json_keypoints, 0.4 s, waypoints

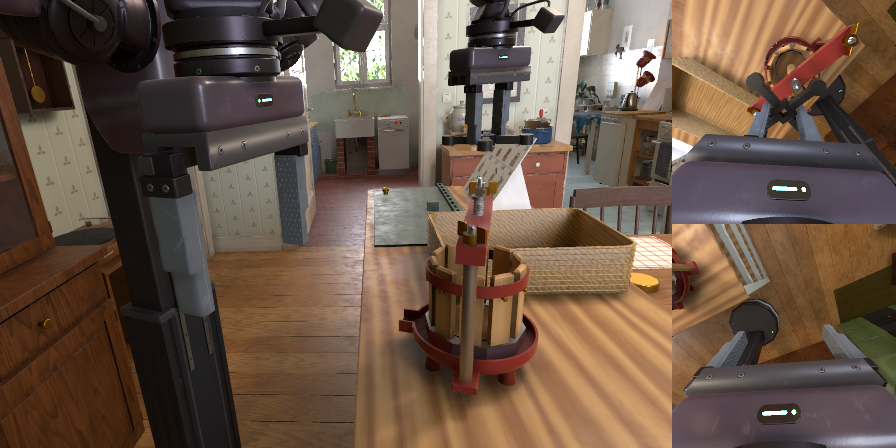R 392 -351 337, 0 0 -100, 0 -100 0, 110. L 509 94 368, 0 1 -100, -66 -75 0, 36. Base. Camera 565 -575 447, -41 86 -31, 91 41 -6
{"right": {"points": [392.0, -350.6, 456.5, 391.7, -285.7, 336.5, 391.7, -415.7, 336.6]}, "left": {"points": [508.9, 93.1, 487.6, 489.9, 72.9, 367.5, 527.4, 115.1, 367.7]}, "base": [0.0, 0.0, 0.000]}

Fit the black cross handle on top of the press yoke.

{"right": {"points": [392.7, -349.7, 456.9, 392.3, -284.9, 336.8, 392.3, -414.9, 337.0]}, "left": {"points": [506.2, 64.2, 454.9, 490.7, 47.0, 334.9, 522.0, 81.6, 335.0]}, "base": [0.1, 0.0, 0.000]}
